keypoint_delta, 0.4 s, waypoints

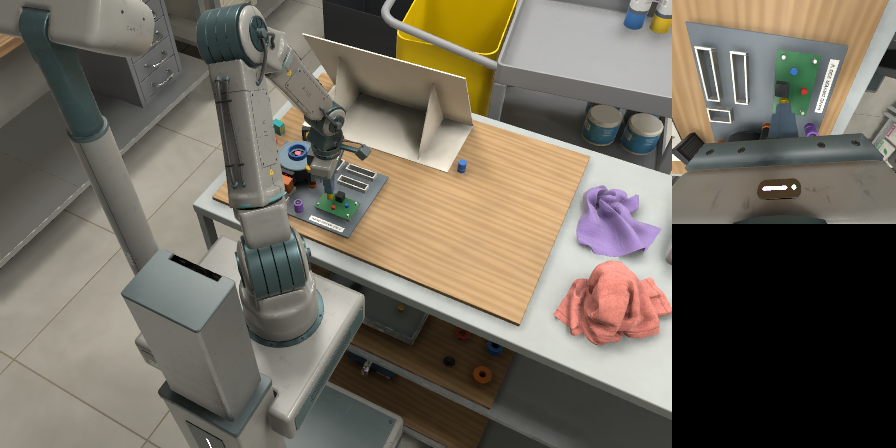R -52 1111 1041, 0 100 0, -28 0 -96, 0. Base. Camera 1180, -3 77 64, 100 3 0

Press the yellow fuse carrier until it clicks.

R501501502498501498498500498 B500500500
